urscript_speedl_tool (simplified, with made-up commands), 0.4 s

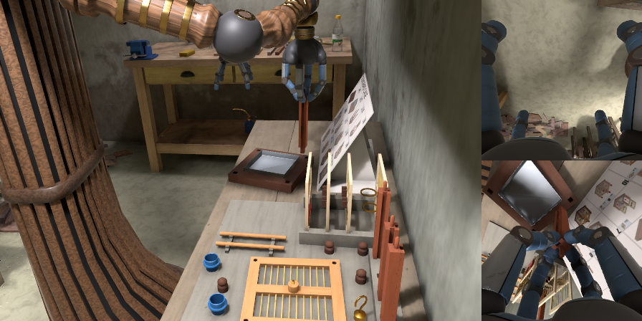R 173 408 1272, -1 100 -1, 93 1 -37, 16, tips 0 -17 178, 18 0 178, 0 19 178, -17 0 178. L -72 567 2072, 0 100 0, 62 0 -79, 195, tips 0 110 179, 110 0 179, 0 -110 179, -110 0 179. Camera 673, -3 44 90, 100 7 0

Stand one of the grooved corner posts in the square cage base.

right: speedl(in_tool([0.071, 0.004, 0.055, -0.01, 0.00, 0.16]), a=5)
right: rq_move(254)
right: set_thumb([0.000, 0.000, 0.000])
right: set_index([0.000, 0.000, 0.000])
right: set_middle([0.000, 0.000, 0.000])
right: set_ring([0.000, 0.000, 0.000])
left: speedl(in_tool([0.001, -0.001, 0.001, 0.00, 0.00, 0.00]), a=5)
left: rq_move(0)
left: set_thumb([0.000, 0.000, 0.000])
left: set_index([0.000, 0.000, 0.000])
left: set_middle([0.000, 0.000, 0.000])
left: set_ring([0.000, 0.000, 0.000])
